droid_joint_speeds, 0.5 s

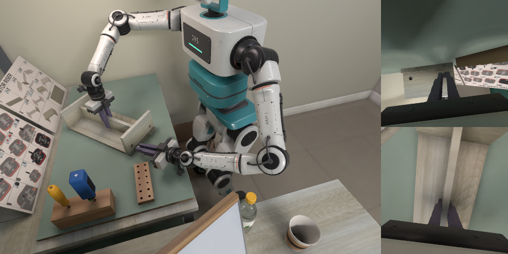R joints 94 27 -124 74 -76 61 99, 540 -204 810, 0 0 -100, -83 -55 0, 16. L joints 22 48 -65 102 -11 7 -127, 457 39 819, 52 -81 -26, 84 54 -1, 12. Torso joints 377. Base. Camera 540 703 1534, -33 -65 -69, -88 48 -4

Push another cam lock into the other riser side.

[0.00, 0.00, 0.00, 0.00, 0.00, 0.00, 0.00, 1.00, -0.15, -0.11, 0.20, -0.14, -0.02, 0.22, -0.12, 1.00, 0.000, 0.000, 0.000, 0.000]
